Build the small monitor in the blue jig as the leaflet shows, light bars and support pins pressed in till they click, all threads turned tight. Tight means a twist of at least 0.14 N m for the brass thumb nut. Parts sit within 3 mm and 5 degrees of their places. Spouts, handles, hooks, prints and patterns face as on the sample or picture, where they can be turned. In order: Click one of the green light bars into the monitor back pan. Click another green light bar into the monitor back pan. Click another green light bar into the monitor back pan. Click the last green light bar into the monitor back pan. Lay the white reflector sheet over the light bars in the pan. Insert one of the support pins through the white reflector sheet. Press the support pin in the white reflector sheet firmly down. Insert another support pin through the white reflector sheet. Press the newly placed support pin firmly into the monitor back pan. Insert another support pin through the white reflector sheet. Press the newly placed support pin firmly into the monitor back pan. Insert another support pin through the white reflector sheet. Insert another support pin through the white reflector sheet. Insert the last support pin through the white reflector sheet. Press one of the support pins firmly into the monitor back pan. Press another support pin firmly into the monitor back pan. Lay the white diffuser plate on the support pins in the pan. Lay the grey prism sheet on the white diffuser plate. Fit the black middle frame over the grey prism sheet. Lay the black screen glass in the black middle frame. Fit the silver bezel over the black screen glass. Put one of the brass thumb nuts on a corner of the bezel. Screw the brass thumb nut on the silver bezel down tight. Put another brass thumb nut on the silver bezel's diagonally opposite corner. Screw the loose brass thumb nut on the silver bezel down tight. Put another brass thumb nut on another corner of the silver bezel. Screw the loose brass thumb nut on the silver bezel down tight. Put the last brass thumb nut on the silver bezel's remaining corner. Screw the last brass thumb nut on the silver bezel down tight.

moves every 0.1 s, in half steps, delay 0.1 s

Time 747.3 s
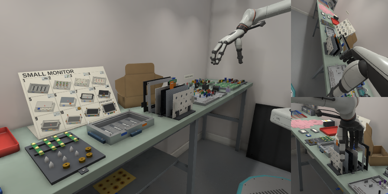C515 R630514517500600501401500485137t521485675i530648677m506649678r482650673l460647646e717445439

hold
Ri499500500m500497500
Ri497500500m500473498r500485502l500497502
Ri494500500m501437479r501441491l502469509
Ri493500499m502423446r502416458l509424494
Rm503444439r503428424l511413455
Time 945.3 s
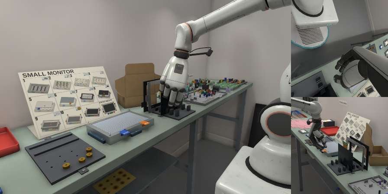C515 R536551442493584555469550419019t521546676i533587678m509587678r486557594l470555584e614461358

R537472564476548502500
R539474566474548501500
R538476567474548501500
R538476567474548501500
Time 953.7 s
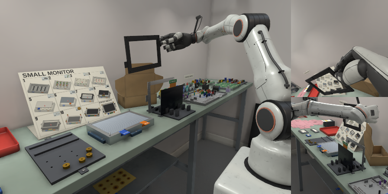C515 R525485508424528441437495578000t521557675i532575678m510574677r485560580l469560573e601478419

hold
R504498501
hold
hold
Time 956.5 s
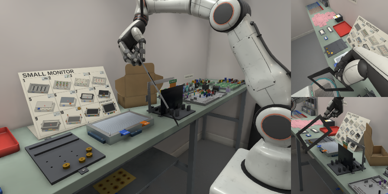C515 R495507425542576450411544491000t521557675i532575678m509574677r486561579l469560572e570472394

R466552408519458477500
R465552412519458477500
R464552414521458478500
R464554417524456478500
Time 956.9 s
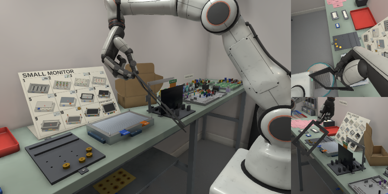C515 R488518407567571480427562473000t521556675i532575678m509574677r486561579l469560572e560474386

R466552425524456478500
R464550431524456478500t502530488i498486494m499485492
R463548438525458479500
R464546448525458479500
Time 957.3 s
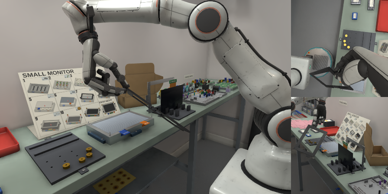C515 R480529393579558518449579466000t521556676i533575677m509574677r486561579l469560572e546480376

R464544461527460480500
R461540476529458481500
R460532490530458483500
R458528506532460484500
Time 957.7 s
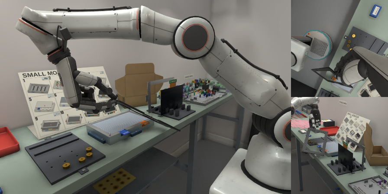C515 R471538387575539553472592472000t521555676i533574677m510574677r486561579l469560572e533491365

R456522522532460484500
R458516536529464487500t503532486i498489495m497484491
R464514538526470489500
R479522532518480493500
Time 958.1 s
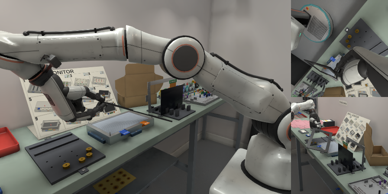C515 R460541394561517578488599488000t520555676i533574677m509574677r486561579l469560572e525503357

R490530517510488497500
R500526507m500487493
R503516502
R504506501
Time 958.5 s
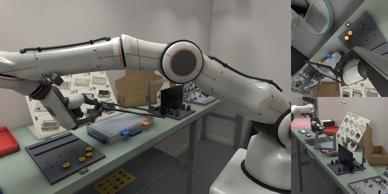C515 R457547398555510583492599494000t521555676i534574677m509573677r486561579l469560572e523505356

Rm498485492
hold
hold
hold
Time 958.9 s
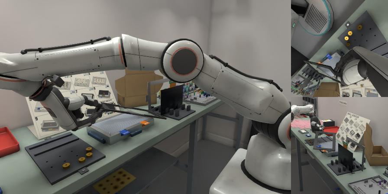C515 R457548397555510583491599493000t521555676i534574677m511573677r486561579l469560572e524505356

hold
R505498504
R506498505
hold
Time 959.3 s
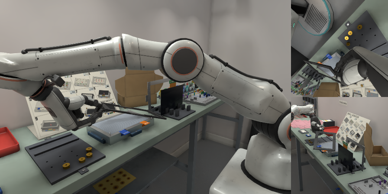C515 R457548398555510583491599493000t521555676i534574677m511573677r486561579l469560572e524504356

hold
R503498500501498498500
R504498501503494500500t504533486i497489496
R506500499504490501500
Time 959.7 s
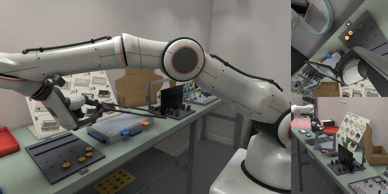C515 R457548398554510584492599494000t521555676i534574677m511573677r486561579l469560572e524504356

R507502498507482500500
R508504496507474500500
R511504496507470500500
R511504496507470500500
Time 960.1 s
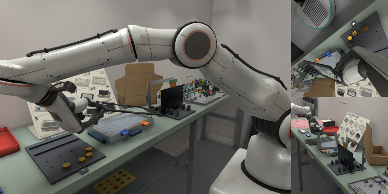C515 R458549398541505591492600498000t522555676i534575677m511573677r486561579l469560572e529496354

R508508496507472500500
R507512498506476502500
R507518498504482501500
R506522499503486500500
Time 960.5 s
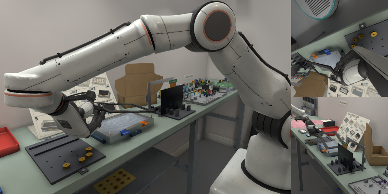C515 R458551398522500598492600502000t522555676i534575677m511573677r486561579l469560572e538487351

R504520501503490500500
R504510501
R503502500500498500500
hold
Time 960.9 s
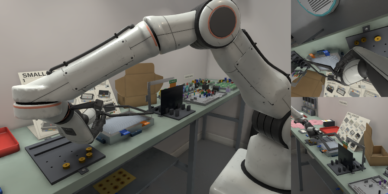C515 R458555398516498599492600503000t522555676i534575677m511573677r486561579l469560572e540485351

hold
R501502498500502497500
R501506498500504497500t505533485m496485492
R500510500
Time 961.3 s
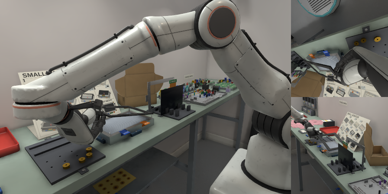C515 R458556397517499599493600502000t522555676i534575677m511573677r486561579l469560572e539485351

R500512500
R503516500498500499500m500487493
R503516500496500499500
R503516500490500503500
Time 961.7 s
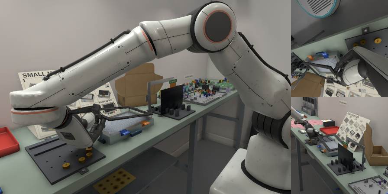C515 R457559397518500598494600501000t522556676i534575677m509573677r486561579l469560572e537487350

R503514500481500506500
R502508501472498507500t504532486m497485492
R502504501466498510500
R503502500463498510500
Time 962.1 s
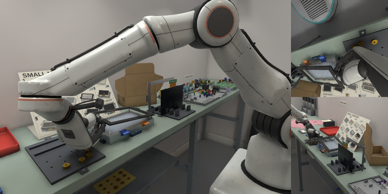C515 R457563397517516597490599486000t521557676i534575678m508574677r486561579l469560572e540485353

R502502501463500510500i496488495m500486493
R503502502462500512500
R502502504462500512500
R504500505463500510500t505530487i497485494m501486493
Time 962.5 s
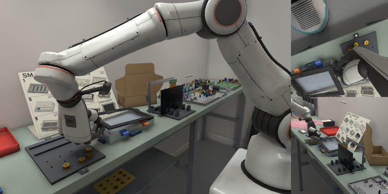C515 R457566397513543589483590460000t521558675i533576678m507575678r486561579l469560572e546479358

R504502505463500510500
R504502505467500508500
R504502505474502505500m499482490
R503500502485502504500
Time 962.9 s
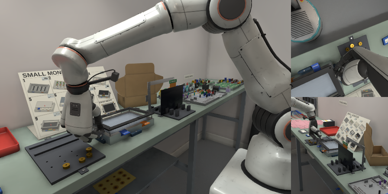C515 R456568397509564577479577439000t521558675i535577678m509577679r486561579l469560572e552475363

hold
hold
hold
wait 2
R503500500
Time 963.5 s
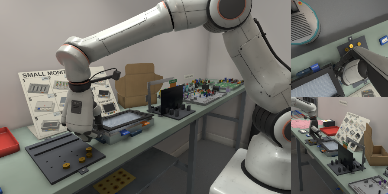C515 R456568397509566574478574437000t521558675i535577678m508577679r486561579l469560572e553474365

hold
R503500500
Rt505528488i495484493
hold
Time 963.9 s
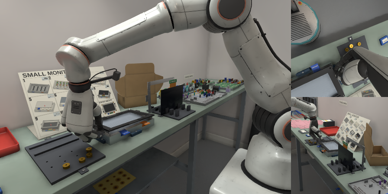C515 R456568397509566574478574437000t521558675i535577678m508577679r486561579l469560572e552474365

hold
R503500500
R503502500496502502500
R504504498495502504500
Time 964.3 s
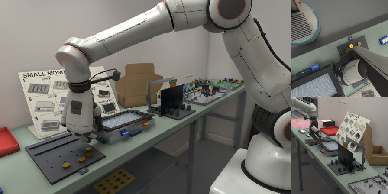C515 R456569397509566574478574437000t521558675i534577678m508577679r486561579l469560572e552474365

R504506498494502505500t506528488i496482493
R504510498
R503512500495500504500
R503510502493500502500i495481491m500486493
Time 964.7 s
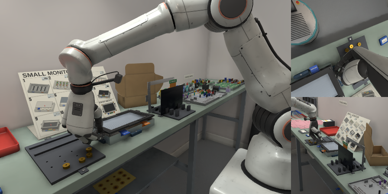C515 R456571396508568573476572435000t521559675i534578679m508572676r486561579l469560572e553474365

R505508504493502502500
hold
R505502504i495478490m499489494
hold
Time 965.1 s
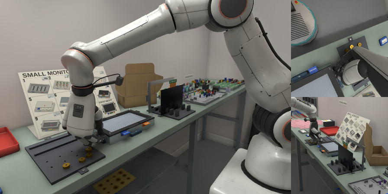C515 R456572396507569572475571434000t522558675i535579679m509572675r486561579l469560572e554473365

hold
Rt502514495i496489496m499494498
Rt499500500i499500500m499500500
Rt500499500i499501500m500501500
Rt500498500i500502500m500502500
R502500504t500498500i499502500m501503500
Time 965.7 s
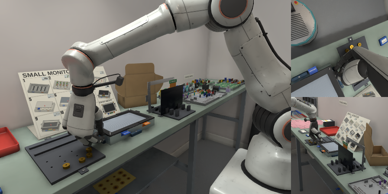C515 R457572396507569572475571434000t521557675i535581679m509572675r486561579l469560572e554473365

Rt500497500i500502500m500504501
Rt500493500i499504499m500510501r500500504l501497503
Rt500491501i499503499m500512502r500498505l500498504
Rt500492501i499502499m500509501r500497510l501497508
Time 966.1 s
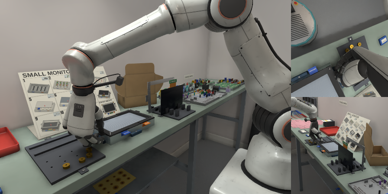C515 R457573396507570571475570433009t521552675i534584678m509580676r486560581l469558574e554473366

Rt500497501m500503501l501499505
Rt500501501m500500501r500500505
Ri500499500r500500503l501500502
R500498497t500502500r500500503l500500502
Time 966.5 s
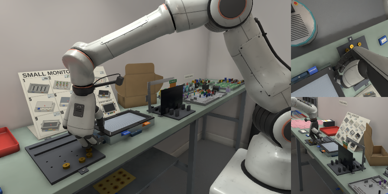C515 R457573397507570571475570433017t521547677i534585678m509585678r486558590l469556580e554473366

R496496492l500500502
R489492487r500499502l500500502
R486484482r500499502l501500502
R484470481
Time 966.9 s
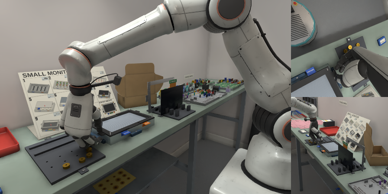C515 R455572395507570571475570433015t521549677i534584678m509585678r486558593l469556582e553474365

R483450480l501499501
R486444482
R491456488
R498476496
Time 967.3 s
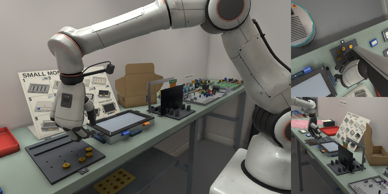C515 R451562390507570571475570433015t521549677i534584678m509585678r486557594l470555584e551475364

R500488500
R503496500
hold
hold
R512494511499506504500t500498500i500502500m500502500
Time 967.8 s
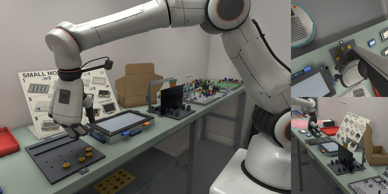C515 R450560390507570571475570433015t521549677i534584678m509585678r486557594l470555584e551475364

R525490526497514508500
R544482548494524515500t500498500i500502500
R558476563490534520500
R568468573489540522500
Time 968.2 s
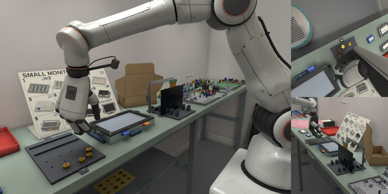C515 R455559395510572568464567435018t521547677i534586678m509587678r486557594l470555584e558471365

R572466575491540523500
R574464575491540523500
R574462575491542523500
R573462573491542523500
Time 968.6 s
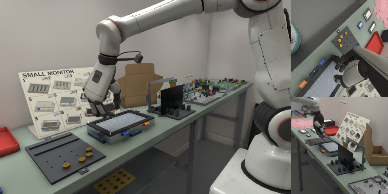C515 R471552411516580558434553446019t521547677i534586678m509587678r486557594l470555584e577464368

R573462573491540523500
R573462573492540521500
R573462573492540521500
R573462573492540521500
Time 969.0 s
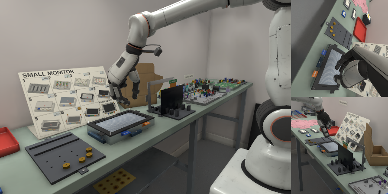C515 R487544427517587546412535467019t521547677i534586678m509587678r486557594l470555584e593460366

R574462575490542520500
R574464575490542520500
R576466576492542521500
R575468577492542521500
